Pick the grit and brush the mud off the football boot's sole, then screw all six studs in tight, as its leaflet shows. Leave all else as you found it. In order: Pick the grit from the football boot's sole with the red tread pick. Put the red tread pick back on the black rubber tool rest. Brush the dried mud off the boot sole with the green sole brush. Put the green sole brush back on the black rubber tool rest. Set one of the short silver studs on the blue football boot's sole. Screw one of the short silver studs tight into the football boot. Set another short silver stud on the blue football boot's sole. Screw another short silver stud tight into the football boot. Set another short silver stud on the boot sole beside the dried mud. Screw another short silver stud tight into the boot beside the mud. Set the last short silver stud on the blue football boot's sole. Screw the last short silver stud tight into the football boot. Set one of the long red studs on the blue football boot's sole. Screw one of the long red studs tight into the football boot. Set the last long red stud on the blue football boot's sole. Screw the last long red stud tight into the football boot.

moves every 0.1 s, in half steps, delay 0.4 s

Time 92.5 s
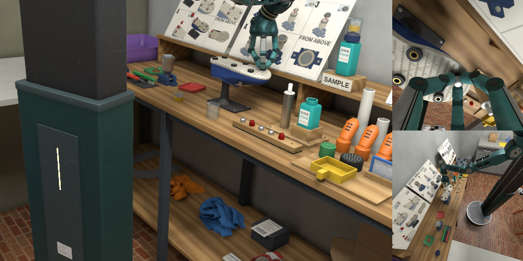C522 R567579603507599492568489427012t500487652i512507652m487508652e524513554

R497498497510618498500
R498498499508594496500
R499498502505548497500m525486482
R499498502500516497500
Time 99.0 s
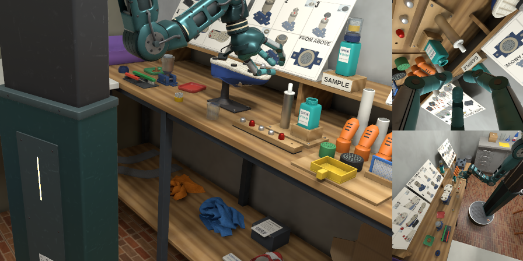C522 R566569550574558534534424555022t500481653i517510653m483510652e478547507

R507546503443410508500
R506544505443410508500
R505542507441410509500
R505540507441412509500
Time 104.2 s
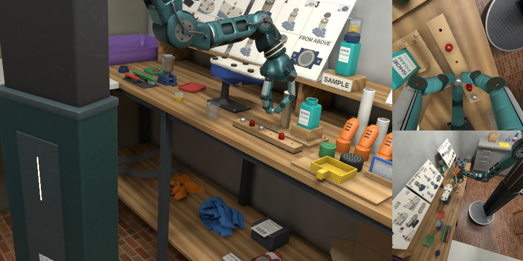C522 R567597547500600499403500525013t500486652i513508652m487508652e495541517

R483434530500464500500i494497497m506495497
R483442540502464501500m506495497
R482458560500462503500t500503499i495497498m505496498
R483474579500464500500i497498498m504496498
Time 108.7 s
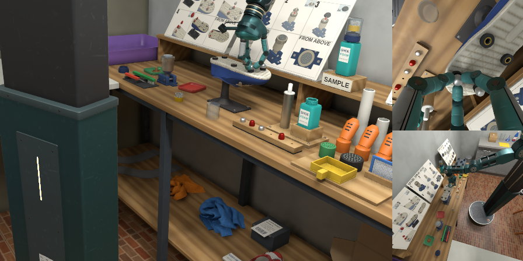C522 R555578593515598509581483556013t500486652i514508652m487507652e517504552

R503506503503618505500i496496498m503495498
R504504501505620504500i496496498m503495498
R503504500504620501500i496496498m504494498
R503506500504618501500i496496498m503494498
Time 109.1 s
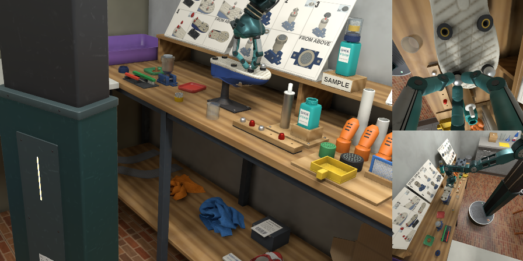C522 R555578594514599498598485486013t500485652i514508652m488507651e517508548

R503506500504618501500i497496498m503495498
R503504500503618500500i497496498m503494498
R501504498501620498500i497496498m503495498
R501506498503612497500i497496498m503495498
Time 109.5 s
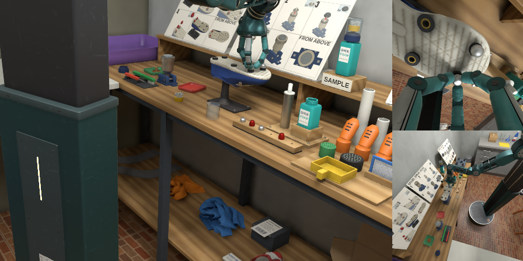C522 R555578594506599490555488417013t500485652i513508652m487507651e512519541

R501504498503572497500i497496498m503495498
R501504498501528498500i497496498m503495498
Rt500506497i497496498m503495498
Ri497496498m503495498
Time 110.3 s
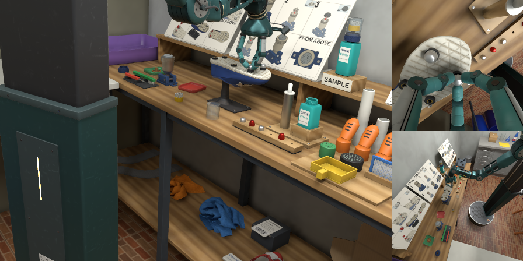C522 R556579594495600493445491417013t500486652i514508652m487507652e503529537

R500504500499488502500t500498500i502501500m498501500
R500504500496454502500t500497500i502501500m498501500
R500502500494414501500t500495500i504502500m496502500
R499500502497390500500
R500498500500384500500
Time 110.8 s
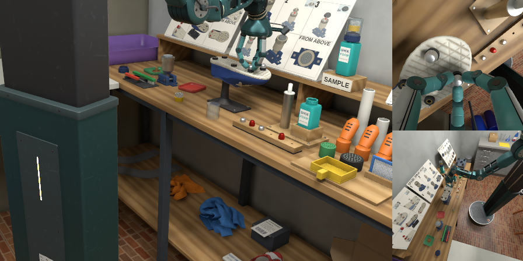C522 R555579594495600493447491416017t500483652i515509653m486508652e503529537

R500498500500382500500m498501501
R500500500498382499500
R500500500498382499500
R500500500498384499500
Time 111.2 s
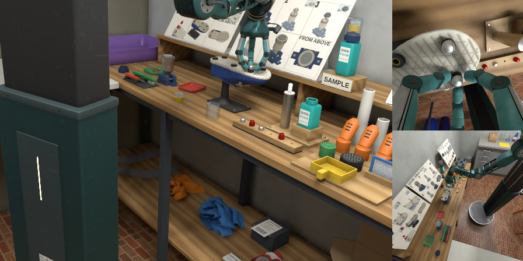C522 R555579594501599488505488401025t500478652i518511653m482510652e507526538

R498498499498384499500
R498498499498382499500
R498498499500382497500
R498498499501384496500
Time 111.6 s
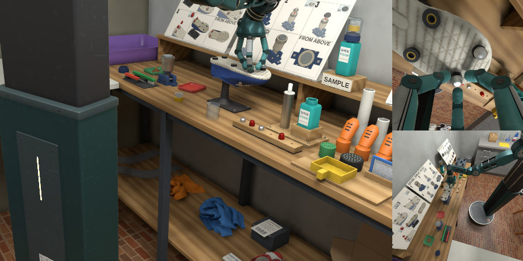C522 R555579593511599492578487439027t500478652i519511653m481511653e513517542

R498500499501384496500
R500500500500382497500
R500500500498382499500
R501500498497384500500
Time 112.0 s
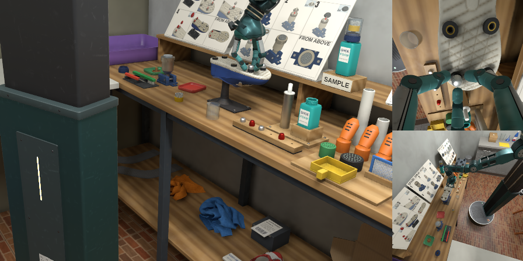C522 R555579593515599503597484518027t500478652i519511653m481511653e518506549

R501500498497382500500
R502498501494382501500
R500500503496382499500
R500500503496382499500
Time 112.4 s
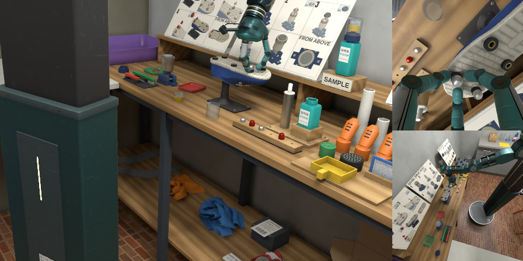C522 R556579593509599515551483584027t500478652i519511653m481511653e516503553

R500502500497384497500
R500500500498384496500
R499500502500384497500
R499500502500382497500
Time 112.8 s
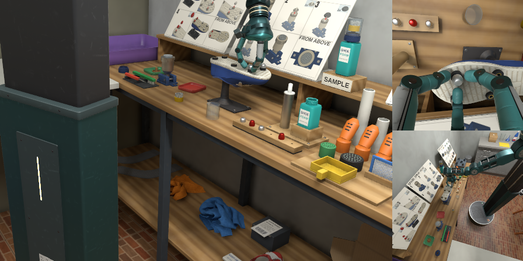C522 R556579594495599514470485594027t500478652i519511653m481511653e512508553

R500500500500382497500
R500500500500382497500
R500500500500384500500
R500500500500392500500
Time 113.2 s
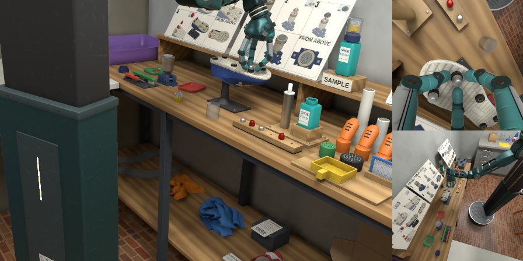C522 R556579594488599505409487540027t500478652i519511653m481511653e505520548

R500500500501430498500
R501502498501472498500
hold
R500500500
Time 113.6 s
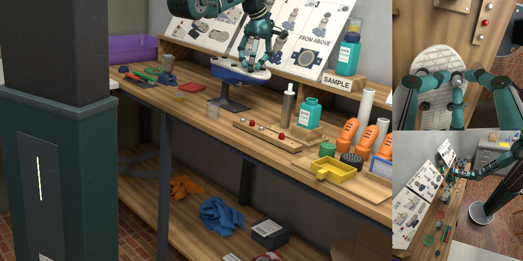C522 R555579594490599494414488451027t500478652i519511653m481511653e502527540

Rt500502500i497498500m503498500
Rt500508500i495497500m505497500
Rt500505501
Rt500504501i495497500m505497500
Rt500501499i498499499m502499499
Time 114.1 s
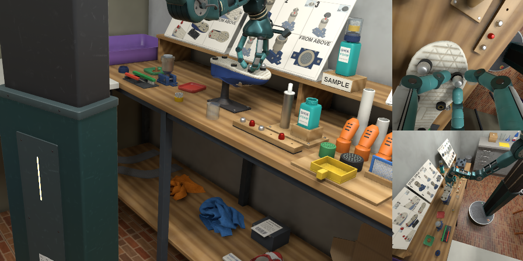C522 R556579594491599493420489441027t500478652i519511653m481511653e502528539

Rt500505497i493496496m507496496
Rt500509495i488493493m512493493
Rt500510495i487492492m513492492
R500498500500508500500
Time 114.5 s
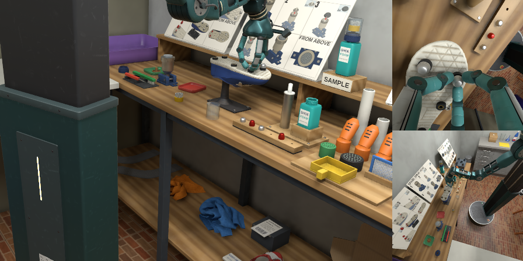C522 R556579594491599493420489441016t500484653i514508653m486508653e502528539

R501498498500546500500
R500498497500590503500m512493493
R500498497500612503500i488493493
R498498499500618500500
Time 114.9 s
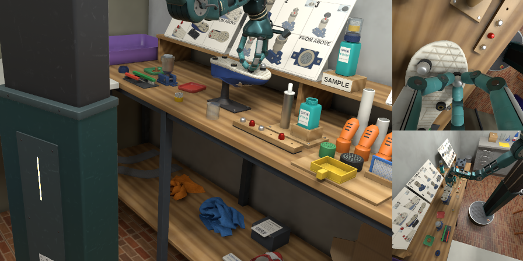C522 R556579594491599493420489441013t500485652i513507652m487507652e502528539

R498498499498618499500
R498498499499618502500
R498498499500616503500
R498498499502618501500
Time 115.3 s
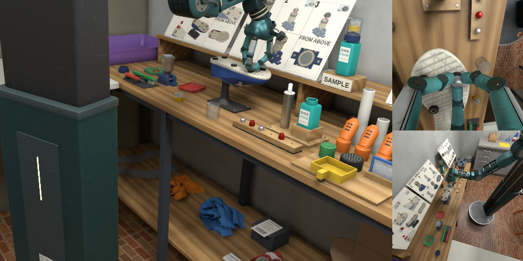C522 R556579594487599501401487500013t500485652i513507652m487507652e502526542

R498498499502618501500
R498498499503616503500
R497498500504616501500
R497498500504616501500
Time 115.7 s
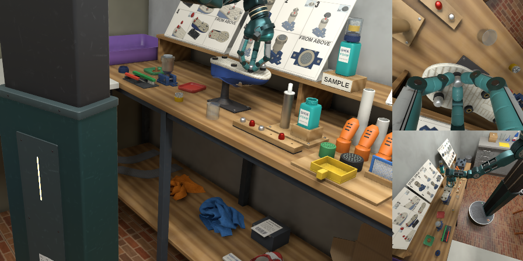C522 R556579593493599511443486581013t500485651i513507652m487507652e508515550

R497498500503618500500
R499498502503618500500
R499498502502618501500
R500498503500616503500
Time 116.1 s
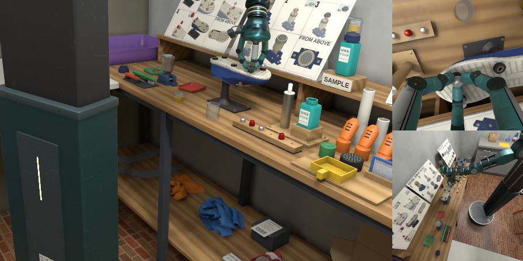C522 R555580593503599516512484598013t500485651i513507652m487507652e513507553

R500498503500616503500
R500498503500618503500
R502498501502618504500
R502498501502618504500
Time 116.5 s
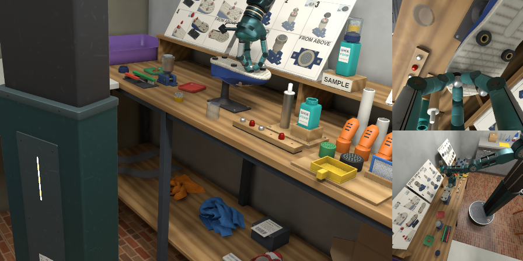C522 R555580593514599509582483555013t500485651i513507652m487507652e517503552

R502498501502618504500
R502498501503618503500
R503498500503616500500
R503498500503618500500
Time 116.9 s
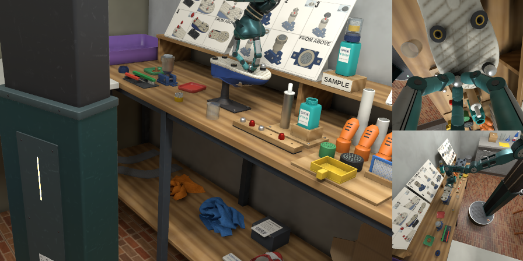C522 R555580594514599496596486475013t500485651i513507652m487507652e517509548

R503498500501618498500
R501498498500616500500
R501498498500616500500
R501498498501610498500
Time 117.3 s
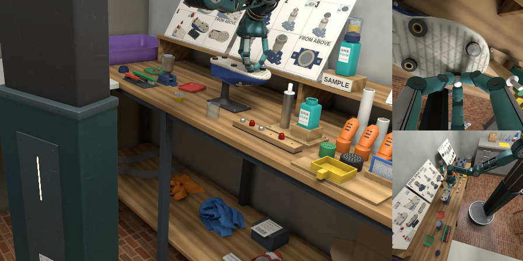C522 R555580594505599489545488412013t500485652i513507652m487507652e512520541

R500498500501570498500
R500498500501528498500
hold
hold
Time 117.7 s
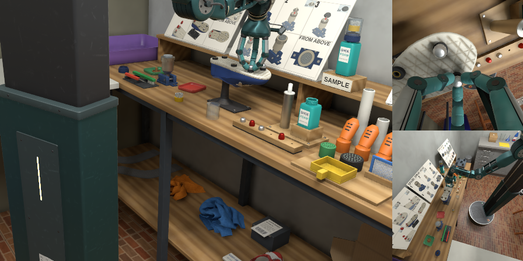C522 R556580594495599489464488407013t500485651i513507652m487507652e506526538

hold
hold
R500498500500498500500t500504498i494496497m506496497
Rt500501500i499500500m500500501
R500498500500498500500t500499500i501500500m499500500
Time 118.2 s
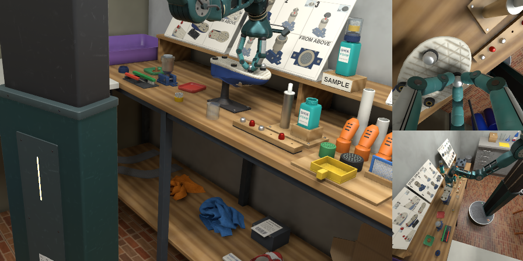C522 R556580594494599491445489417013t500485651i513507652m487507652e503528538

R500498500500490500500t500498500i501501500m499501500
R498500499499452502500t500498499i502501499m499501499
R498502499499412502500t500497499i502501499m498501499
R498502499500390500500t500497500i503502500m497502500
R498500499500384500500
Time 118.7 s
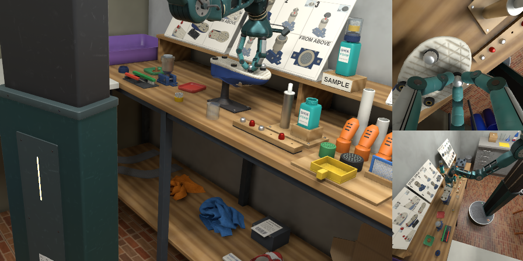C522 R556579594494599491446489417016t500484652i514508652m486508653e504528538

R499500502500384500500t500498501i502501501m498501501
R499500502498384499500t500498501i502501501m498501501
R498500499498384499500m498501500
R498498499498382499500
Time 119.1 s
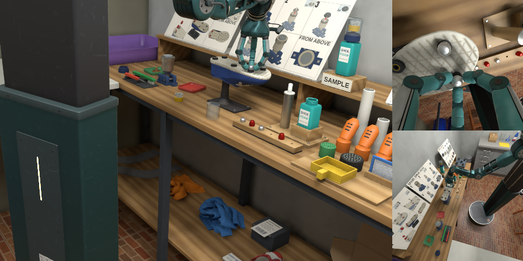C522 R555580593500599488495488401021t500481651i516509652m484509652e507526538

R500500500498382499500t500499500
R500500500498382499500
R500498497500384497500
R498498499501384496500
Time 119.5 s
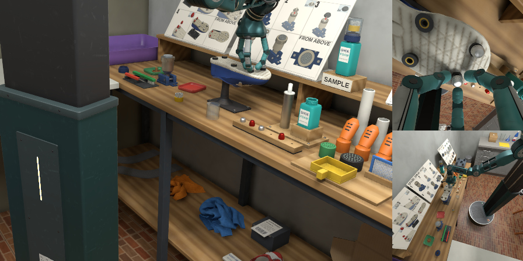C522 R555580594510599491571487431026t500479652i518511653m481511653e513518542

R498500499501382496500
R498498499500382497500
R498498499498382499500
R501500498497384500500
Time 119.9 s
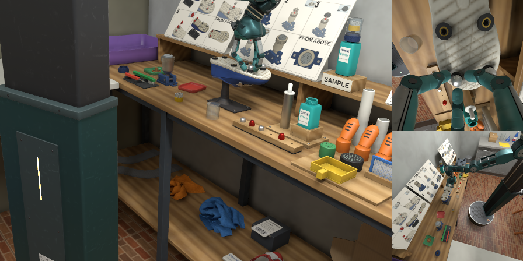C522 R556580593515599502599485507027t500478652i519511653m481511652e518506549

R503500500497384500500
R502500501496384499500
R500500503496382499500
R500500503496382499500
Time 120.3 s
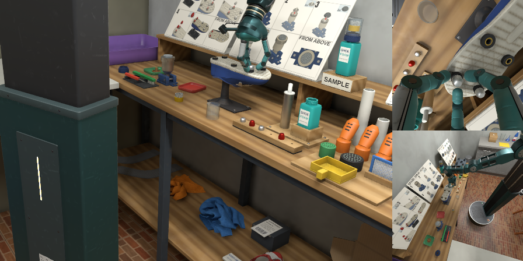C522 R555579593510598514559483579027t500478652i519511653m481511652e516504553

R499500502497384497500
R500500500498384496500
R500500500498382496500
R500500500500382497500
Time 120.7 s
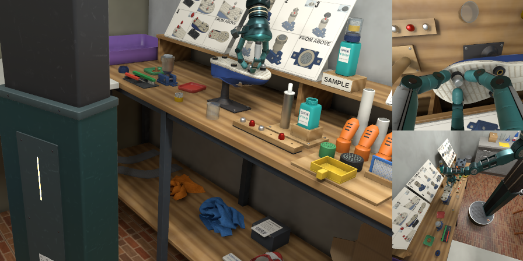C522 R556579594497599515480485597027t500478652i519511653m481511652e511509553

R499500502500382497500
R500500500501384498500
R500500500500384500500
R500500500501392498500
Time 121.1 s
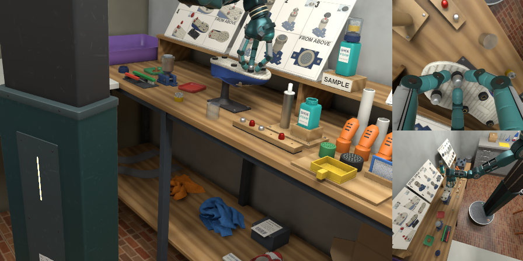C522 R556579594489599506414487550028t500478652i519511653m481511652e505520548

R502500501501430498500
R501502498501472498500
hold
hold
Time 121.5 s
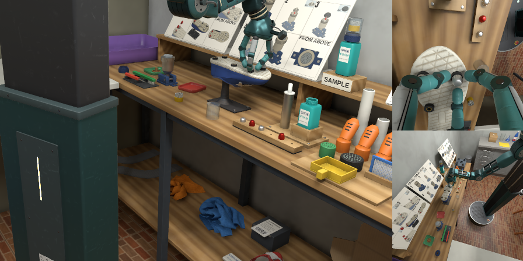C522 R555579594488599496406488468028t500478652i519511653m481511652e502527541

Rt500502500i497498500m502499500
Rt500508500i495497500m507496500
Rt500505500m509495500
Rt500505500i495497500m504497500
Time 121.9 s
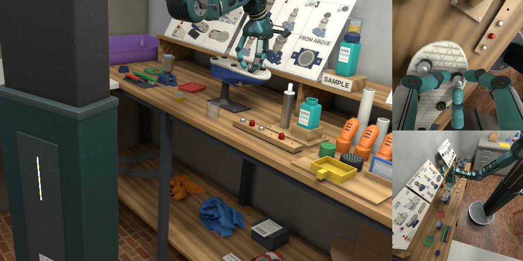C522 R556579594491599494420489440028t500478652i519511653m481511652e502528539

Rt500501500i498499499m501499499
Rt500504498i494497497m505497497
Rt500507496i491495494m510495494
Ri491495495
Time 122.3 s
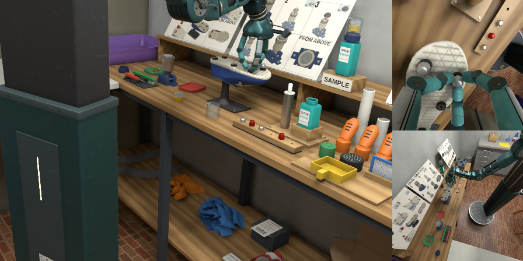C522 R556579594491599494420489441016t500484652i515508653m486508653e502528539

R500498500500508500500
R498498499499546502500
R500498497499590502500
R500498497499614502500t500507497i491495495
R500498497500618500500t500508497i490494495m510494495
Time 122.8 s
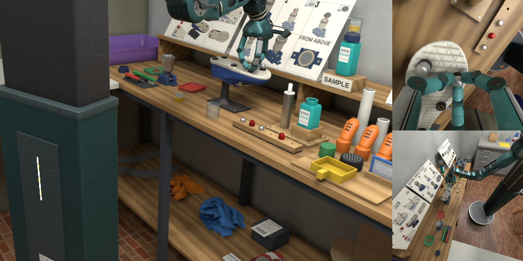C522 R556580594491599494420489441013t500485651i513508652m487508652e502528539

R498498499500616500500t500509496i488494494m512493494
R498498499499616502500i488493493m512493493
R498498499500618503500
R498498499502618501500
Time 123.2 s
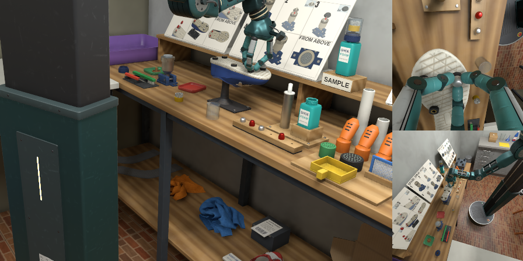C522 R556580594488599502401488511013t500485652i513507652m487508652e503524544

R498498499502618501500
R497498500503616503500
R497498500504616501500
R497498500504618501500
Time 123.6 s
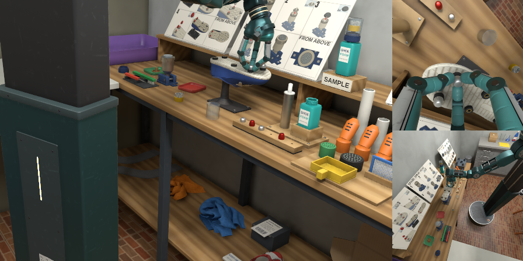C522 R556580593491599510435486575013t500485652i513507652m487507652e506517549

R497498500503618500500
R499498502503616500500
R499498502502616501500
R500498503500618503500
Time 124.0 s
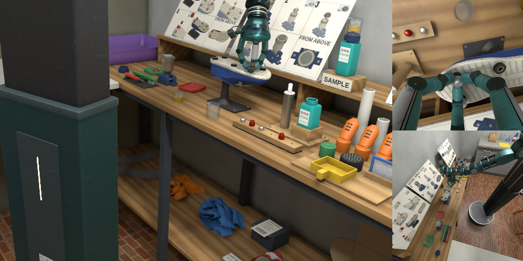C522 R555580593504599516523484596013t500486651i513507652m487507652e514506553

R500498503500618503500
R500498503500618503500
R502498501502618504500
R503498503502616504500
